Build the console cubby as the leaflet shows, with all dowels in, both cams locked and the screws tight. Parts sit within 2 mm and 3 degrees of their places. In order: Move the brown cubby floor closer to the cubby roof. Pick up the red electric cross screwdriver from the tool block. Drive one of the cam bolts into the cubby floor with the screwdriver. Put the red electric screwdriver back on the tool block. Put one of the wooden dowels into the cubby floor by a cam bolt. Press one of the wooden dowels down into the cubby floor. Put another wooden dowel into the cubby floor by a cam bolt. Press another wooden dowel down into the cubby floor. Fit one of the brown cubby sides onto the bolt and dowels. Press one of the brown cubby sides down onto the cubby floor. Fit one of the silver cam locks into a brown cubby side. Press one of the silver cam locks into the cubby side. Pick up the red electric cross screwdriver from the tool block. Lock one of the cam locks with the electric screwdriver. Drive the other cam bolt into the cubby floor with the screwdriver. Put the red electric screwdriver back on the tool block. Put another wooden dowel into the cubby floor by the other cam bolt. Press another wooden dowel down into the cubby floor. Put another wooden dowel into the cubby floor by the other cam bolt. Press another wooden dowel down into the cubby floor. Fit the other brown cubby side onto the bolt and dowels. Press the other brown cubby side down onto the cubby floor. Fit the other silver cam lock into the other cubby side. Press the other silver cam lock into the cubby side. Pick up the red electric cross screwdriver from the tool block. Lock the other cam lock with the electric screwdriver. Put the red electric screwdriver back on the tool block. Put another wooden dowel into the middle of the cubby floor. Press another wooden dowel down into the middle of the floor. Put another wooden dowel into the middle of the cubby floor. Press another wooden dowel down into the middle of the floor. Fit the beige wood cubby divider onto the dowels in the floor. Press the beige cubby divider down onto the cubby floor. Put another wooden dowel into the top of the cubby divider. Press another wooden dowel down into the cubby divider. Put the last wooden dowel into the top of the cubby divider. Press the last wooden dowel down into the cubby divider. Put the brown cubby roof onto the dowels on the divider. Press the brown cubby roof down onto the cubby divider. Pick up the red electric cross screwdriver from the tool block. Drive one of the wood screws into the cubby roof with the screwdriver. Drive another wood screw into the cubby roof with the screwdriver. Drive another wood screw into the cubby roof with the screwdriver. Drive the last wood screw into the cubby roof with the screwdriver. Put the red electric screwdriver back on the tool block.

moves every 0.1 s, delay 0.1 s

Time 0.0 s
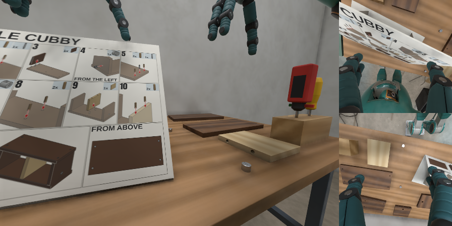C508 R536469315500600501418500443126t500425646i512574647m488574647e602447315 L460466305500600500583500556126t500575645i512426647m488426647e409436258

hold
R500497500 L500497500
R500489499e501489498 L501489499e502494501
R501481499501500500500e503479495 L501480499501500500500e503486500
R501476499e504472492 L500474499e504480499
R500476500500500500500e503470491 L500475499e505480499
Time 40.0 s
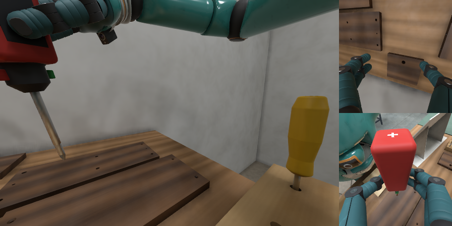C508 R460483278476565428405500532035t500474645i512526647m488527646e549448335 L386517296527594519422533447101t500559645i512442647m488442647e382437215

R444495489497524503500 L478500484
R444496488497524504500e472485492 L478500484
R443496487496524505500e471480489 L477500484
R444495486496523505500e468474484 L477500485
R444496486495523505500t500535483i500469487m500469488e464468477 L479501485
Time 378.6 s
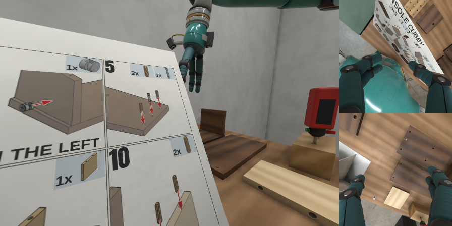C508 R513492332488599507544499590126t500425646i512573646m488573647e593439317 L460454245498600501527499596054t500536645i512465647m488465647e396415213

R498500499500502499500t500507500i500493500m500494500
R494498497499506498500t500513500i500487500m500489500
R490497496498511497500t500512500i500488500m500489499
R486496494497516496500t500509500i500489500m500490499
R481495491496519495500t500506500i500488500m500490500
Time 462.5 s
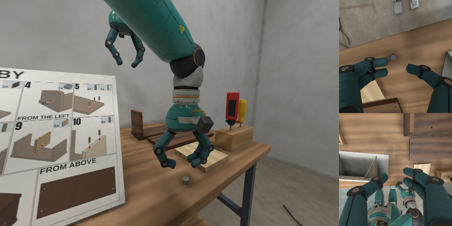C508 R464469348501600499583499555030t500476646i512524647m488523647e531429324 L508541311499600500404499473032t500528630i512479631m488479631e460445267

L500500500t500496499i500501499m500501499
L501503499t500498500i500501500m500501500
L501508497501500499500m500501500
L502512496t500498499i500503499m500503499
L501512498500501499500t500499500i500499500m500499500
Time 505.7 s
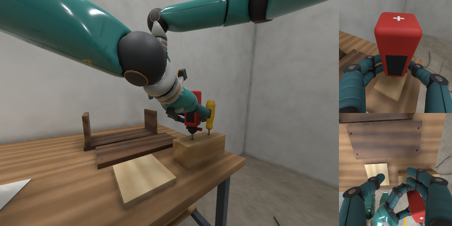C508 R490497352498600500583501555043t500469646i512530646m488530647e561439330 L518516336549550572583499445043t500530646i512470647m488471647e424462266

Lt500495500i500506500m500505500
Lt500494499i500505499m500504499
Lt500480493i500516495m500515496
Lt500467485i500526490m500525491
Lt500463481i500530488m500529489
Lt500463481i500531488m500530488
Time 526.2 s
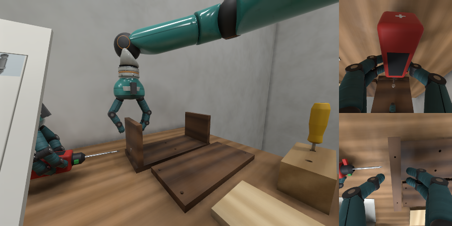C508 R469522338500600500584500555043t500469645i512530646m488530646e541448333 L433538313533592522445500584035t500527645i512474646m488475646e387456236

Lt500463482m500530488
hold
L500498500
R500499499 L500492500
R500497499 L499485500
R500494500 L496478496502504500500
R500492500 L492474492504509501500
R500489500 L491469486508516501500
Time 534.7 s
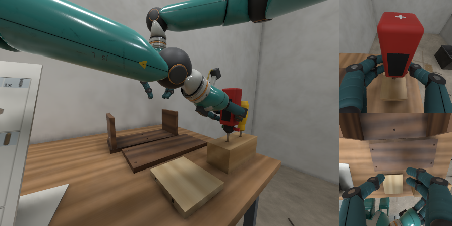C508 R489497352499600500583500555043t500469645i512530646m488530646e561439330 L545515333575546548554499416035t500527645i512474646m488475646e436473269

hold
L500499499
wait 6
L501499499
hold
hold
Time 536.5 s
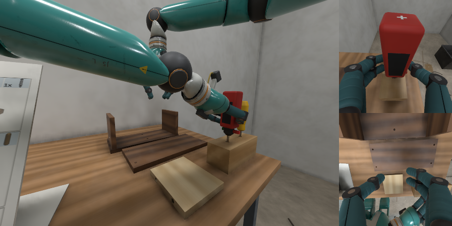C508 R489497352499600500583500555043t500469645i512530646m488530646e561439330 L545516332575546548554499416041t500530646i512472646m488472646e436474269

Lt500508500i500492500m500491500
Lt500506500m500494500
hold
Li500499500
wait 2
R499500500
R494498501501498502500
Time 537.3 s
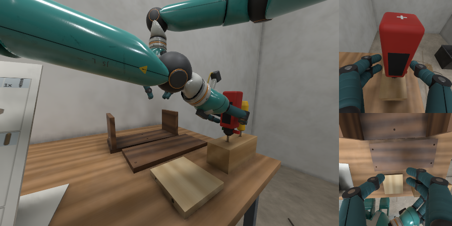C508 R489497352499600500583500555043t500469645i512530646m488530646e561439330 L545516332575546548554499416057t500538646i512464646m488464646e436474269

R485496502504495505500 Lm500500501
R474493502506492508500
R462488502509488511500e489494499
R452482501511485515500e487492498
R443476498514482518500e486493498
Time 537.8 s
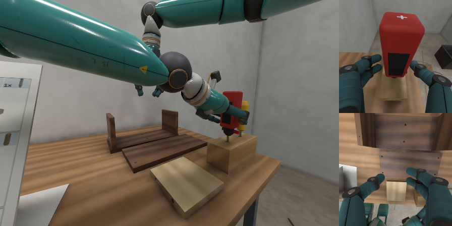C508 R478494353487599508576504565043t500469645i512530646m488530646e557438330 L545517332575546548554499416057t500538646i512464646m488464647e436474269

R435469493516478520500e483492497 L500500500
R428460486518475522500e480490496
R424451478521473524500e479490495
R427436475526471527500e483489494
R436418473531470529500e489486492
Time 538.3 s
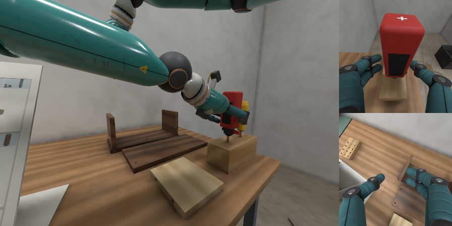C508 R441474348445581523540501592043t500469645i512530646m488530646e546433328 L545516332575546548554499416057t500538646i512464646m488464647e436474269

R448402472535472531500e494484491
R465392476538476532500e502486492
R483389478540480533500e509489494
R499390474541482532500e512489494
R510398465541483529500e512490494
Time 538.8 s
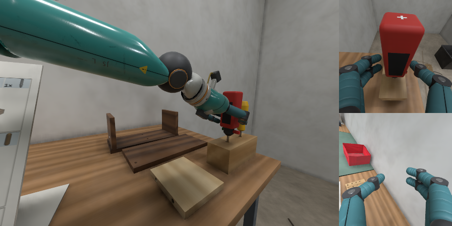C508 R416420334404520521508449586043t500469645i512530646m488530646e544425324 L545516332575546548554499416057t500538646i512464646m488464647e436474269

R519410458540485527500e511491495
R516441461530486522500e506498499
R500493477509486510500
R485533493492485500500
R483542497487486497500e486520512
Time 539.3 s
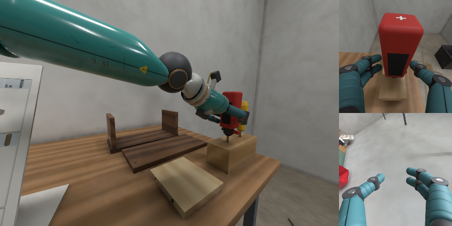C508 R421384315403475492518415550043t500469645i512530646m488530646e547423322 L545516332575546548554499416057t500538646i512464646m488464647e436474269

R487537496489489496500e489520511
R492530496492491496500
R495521497494493497500
R497512498
hold
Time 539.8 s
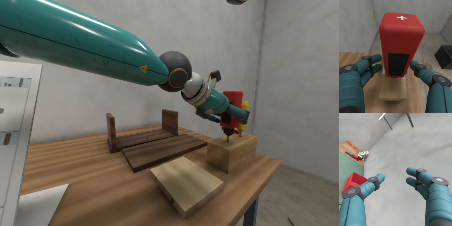C508 R414402313405478477501426567043t500469645i512530646m488530646e542430326 L545516332575546548554499416057t500538646i512464646m488464647e436474269

hold
R500500500500500500500
R500500500
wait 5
R500499499500499500500
R500497493504498501500
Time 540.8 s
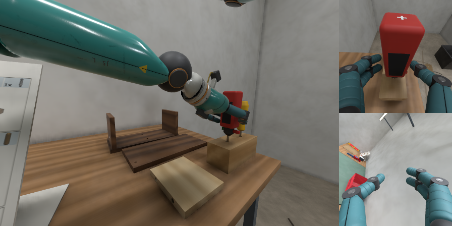C508 R414403312405479476500426567043t500469645i512530646m488530646e542431327 L545516332575546548554499416057t500538646i512464646m488464647e436474269

R500493482510496504500
R501491469517493507500e493500499
R503490458523490509500e491498498
R506492448529487511500e489496496
R510495440534485513500e487495495
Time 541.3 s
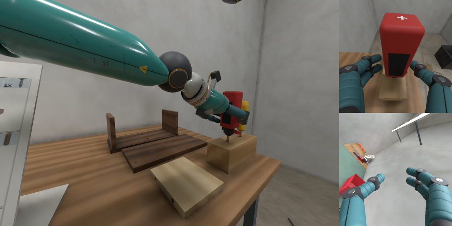C508 R415399296412478458503410543043t500469645i512530646m488530646e539430326 L545516332575546548554499416057t500538646i512464646m488464647e436474269

R512503439537484514500e486494494
R515508439539483514500e486491492
R515516444539483514500e485493492
R515521452538484513500e485494492
R514524461536485512500e487493492
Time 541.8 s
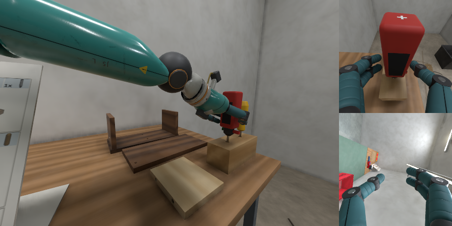C508 R423404263433501426525406477043t500469645i512530646m488530646e532426322 L545516332575546548554499416057t500538646i512464646m488464647e436474269

R512524471532486510500e488493492
R509522479527489508500e490495493
R506519487522492506500e492496494
R505513492516494504500e493498496
R503506496508496502500e498497497
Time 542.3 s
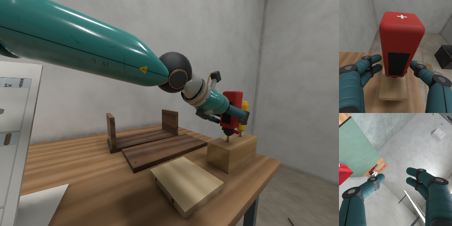C508 R428417251447532422547434441043t500469645i512530646m488530646e526424318 L545516332575546548554499416057t500538646i512464646m488464647e436474269

R501503499503499501500e499499499
R500500500
hold
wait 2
R500501499502499500500
R501505498506498502500
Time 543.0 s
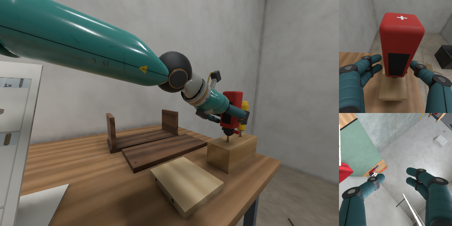C508 R429418250447535423549438438043t500469645i512530646m488530646e525423318 L545516332575546548554499416057t500538646i512464646m488464647e436474269

R501509496511496505500e495498497
R501513495517494507500e492499496
R500516496523493508500e490498494
R498518498527493509500e489496492
R496517502530492511500e488495491
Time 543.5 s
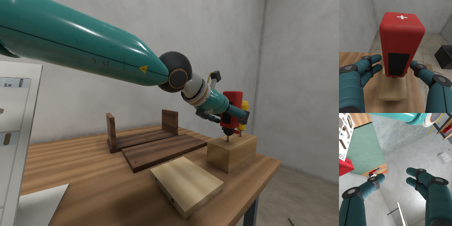C508 R429424248450550429560461430043t500469645i512530646m488530646e522422316 L545516332575546548554499416057t500538646i512464646m488464647e436474269

R494515506533492511500e488495490
R492512510534494511500e487495489
R490507513533495511500e488495489
R489502515532496510500e488496489
R488497516529497510500e489495489
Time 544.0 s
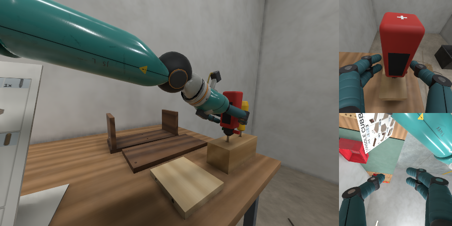C508 R425432253444573461571518432043t500469645i512530646m488530646e516420311 L545516332575546548554499416057t500538646i512464646m488464647e436474269

R489494515526499509500e491497491
R491491513522500507500e491497491
R493491511517500505500e493498493
R495493508512501504500e496498495
R497496505507501503500e498499497
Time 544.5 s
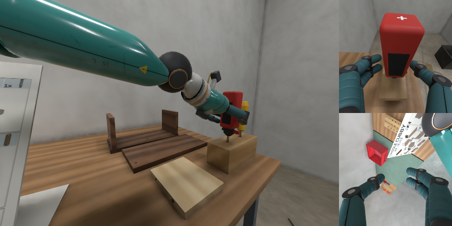C508 R420429261434575494567555451043t500469645i512530646m488530646e511419306 L545516332575546548554499416057t500538646i512464646m488464647e436474269

hold
hold
hold
Re504495499
Re511486495
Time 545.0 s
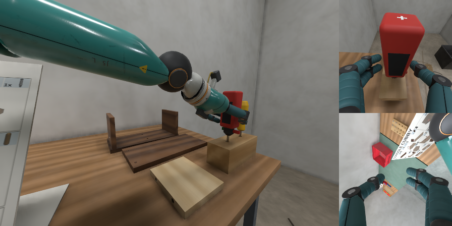C508 R419427263432573499566560454043t500469645i512530646m488530646e510418305 L545516332575546548554499416057t500538646i512464646m488464647e436474269

Re516481492
Re517481490
Re516480488
R500500500e515481487
Re514482486
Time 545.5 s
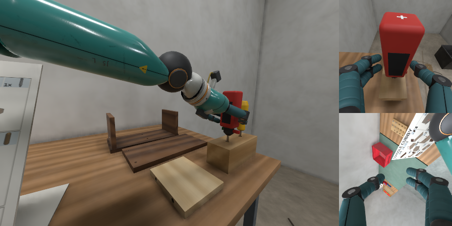C508 R419427263432573499565560454043t500469645i512530646m488530646e518409301 L545516332575546548554499416057t500538646i512464646m488464647e436474269

R501501501e513483485
Re511486487
hold
hold
R499500501
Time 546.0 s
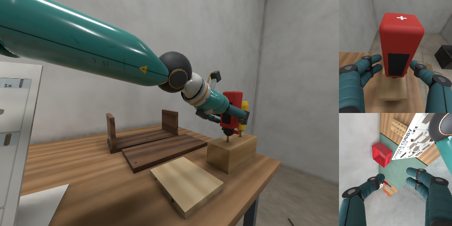C508 R419427263432573499565560454043t500469645i512530646m488530646e524402295 L545516332575546548554499416057t500538646i512464646m488464647e436474269

hold
hold
L495496496
R500500501e497503502 L488493492
R499500502500501499500e495505504 L481489488
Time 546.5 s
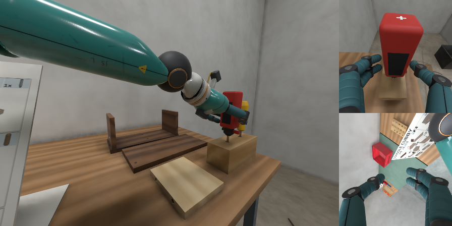C508 R419427263432573499565560454043t500469645i512530646m488530646e524402295 L544516332575546548554499416057t500538646i512464646m488464647e435474269

R498501502e494505504 L476486485
R498500501499501500500e495504504 L473484483
R498500502499501499500e495505504 L471485481
R498500503498502499500e494505503 L463482477e461482481
R497500504498502499500e494505504 L455478472e455477474
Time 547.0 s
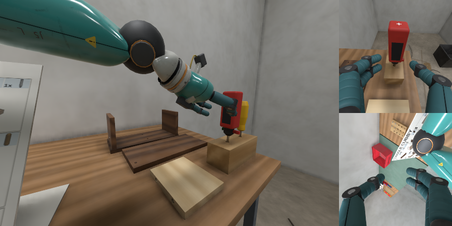C508 R418427264433574499565559452043t500469645i512530646m488530646e521405297 L531508323575546548554499416057t500538646i512464646m488464647e419471264

R496500505498502499500e493506504 L452477470e454474468
R496500506498502499500e493506503 L451477469e456470462
R496500506498503499500e493506502 L451478469e459466456
R495500506498503499500e492505502 L451477469e464460450
R495500506497503498500e491506502 L450477469e468462445
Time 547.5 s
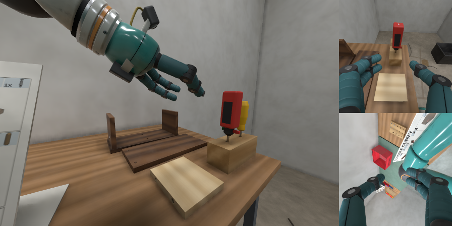C508 R416427267434575499564556447043t500469645i512530646m488530646e518408299 L504496308575546548555499416057t500538646i512464646m488464647e395457245

R494500508497504498500e491506501 L450476470e468482441
R494501509497504498500e491507501 L450477470e468505439
R494500508497504498500e491506500 L451477469e471516438
R493500509497504498500 L451477468e477518437
R494499509497504498500 L451477469e485513436
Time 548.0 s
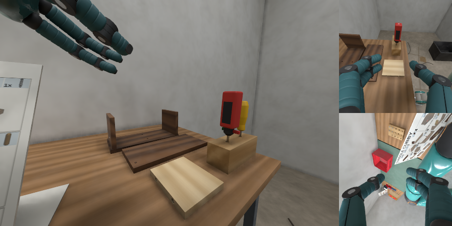C508 R413428271437578499562550440043t500469645i512530646m488530646e513411299 L476483291574546549555499416057t500538646i512464646m488464647e377451213

R495500508497504498500 L450477470e493506438
R495500508497504498500 L450477469e499502438
R495500507497504498500 L450476469e506496443
R495501506498504499500 L450476470e511491447
R496500506498503499500 L449476470e515487452
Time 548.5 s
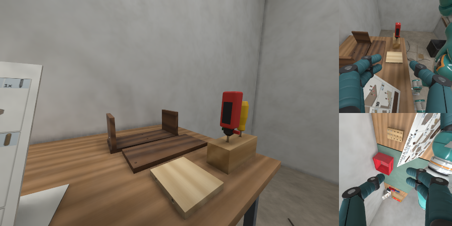C508 R410428276440580499559544432043t500469645i512530646m488530646e509412298 L449471274574547548555500416057t500538646i512464646m488464647e374453178

R497499506498503499500 L449476470500501499500
R497499505498503499500 L449475470
R497501504 L449476470
R497500503499501499500 L449476470
R498500502499502499500 L450477470
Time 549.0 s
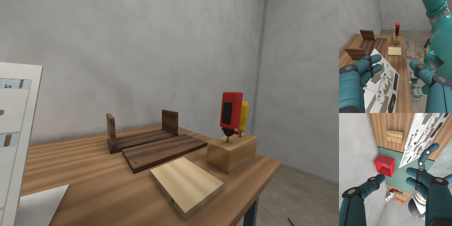C508 R408428278441581499556540428043t500469645i512530646m488530646e507413297 L421459257574546548555499416057t500538646i512464646m488464647e384446156

R499500502 L454479473e504500494
R499500501 L461482478
R499500501499501499500 L470486483
L478490488
R500500500500500500500 L488495494
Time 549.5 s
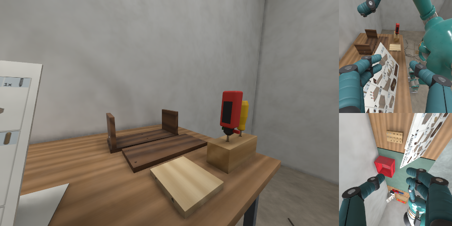C508 R408427279442582499555538426043t500469645i512530646m488530646e506413296 L399448244575546548554499416057t500538646i512464646m488464647e387444152

L496498498
hold
hold
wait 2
L499500501
hold
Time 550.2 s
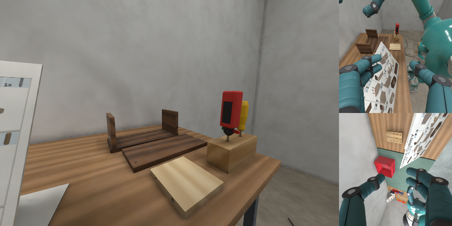C508 R408427279442582499555538426043t500469645i512530646m488530646e506413296 L396447242575546548554499416057t500538646i512464646m488464647e386444152

hold
hold
B502501500
B506506500
L499501501 B511512500
B517518500
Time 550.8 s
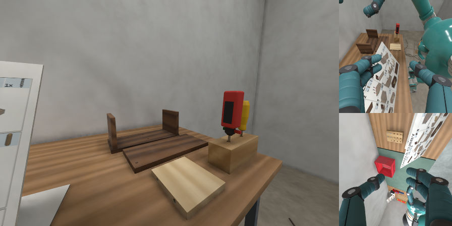C508 R408427279442581499555539426043t500469645i512530646m488530646e506413296 L396446243575546548554499416057t500538646i512464646m488464647e386444152

B522523500
B526528500
B529531500
B531533500
B532534500
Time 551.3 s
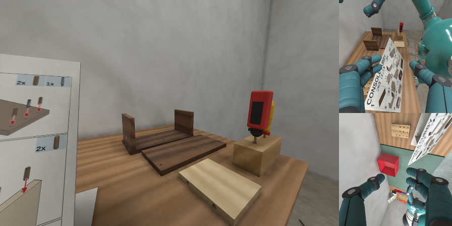C508 R408427279442582499555538426043t500469645i512530646m488530646e508413295 L396447243575546548554499416057t500538646i512464646m488464647e388444152

B532534499
B532533499
B529531500
B526528500
B522523500
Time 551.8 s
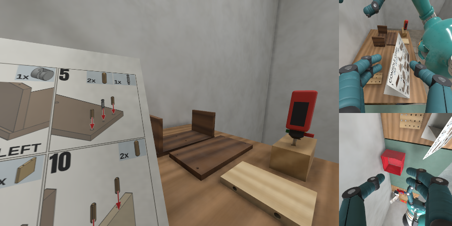C508 R408427279442582499555538426043t500469645i512530646m488530646e508413295 L396447243575546548554499416057t500538646i512464646m488464647e388444152

B517518500
B511512500
B506506500
hold
hold
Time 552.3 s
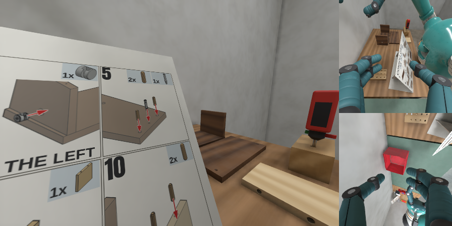C508 R408427279443582499555538426043t500469645i512530646m488530646e506413296 L396447243575546548554499416057t500538646i512464646m488464647e386444152

hold
hold
hold
hold
hold
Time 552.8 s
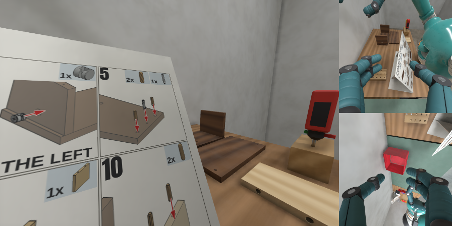C508 R408427279442582499555538426043t500469645i512530646m488530646e506413296 L396447243575546548554499416057t500538646i512464646m488464647e386444152

Rt500499501i500501501
Rt500492503i500508503m500508503
Rt500481504i500522504m500522504
Rt500465501i500530501m500535501
Rt500467498i500530498m500534497
Ri500524496m500523496
